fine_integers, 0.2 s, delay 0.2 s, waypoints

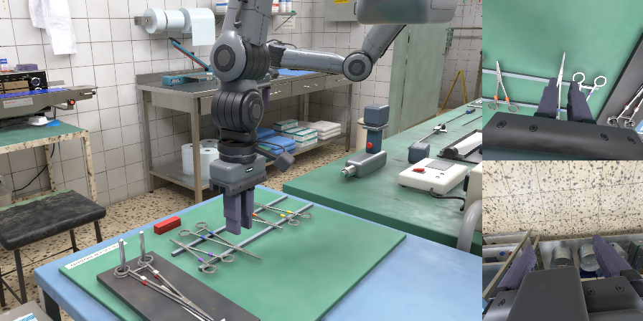R 551 -92 972, 0 0 -100, 0 -100 0, 94. L 45 660 936, 0 1 -100, 6 100 1, 20. Base. Camera -383 1188 1278, 59 -74 -31, -79 -62 -1
55117,-9237,97218,31412,-2,3,9400,4458,65976,93587,-1021,-31379,-116,1965,0,0,0

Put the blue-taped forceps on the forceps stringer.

55177,-9199,97252,31417,-2,2,9400,4549,65538,93387,-1014,-31383,-54,1965,-2,-6,-8
